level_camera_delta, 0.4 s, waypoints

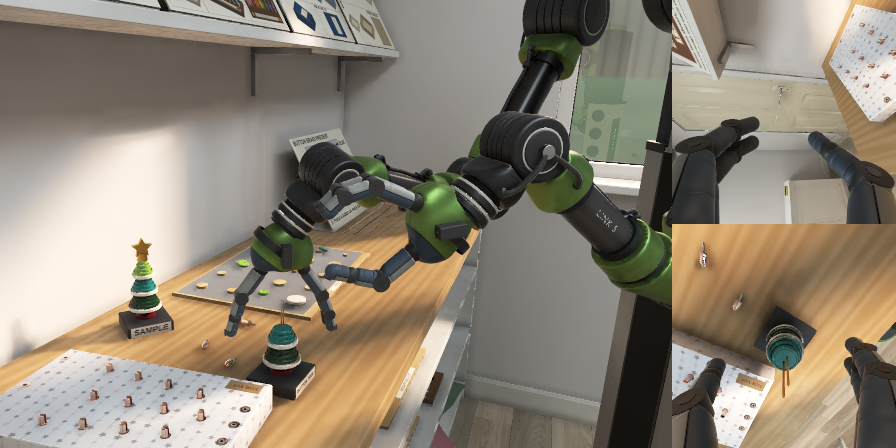R -68 366 768, 0 100 1, 96 0 27, 126, tips 0 -74 145, 12 73 147, -12 74 147. L 6 173 569, -96 13 -26, 13 99 3, 53, tips 0 35 145, 12 -35 146, -12 -35 146. Base. Camera 1265, 1 26 96, 100 -4 0

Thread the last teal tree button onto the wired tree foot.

R500460510499501500476t500516500i500485500m500484500 L500500501501501499501t500500500i500500500m500500500 B499500501
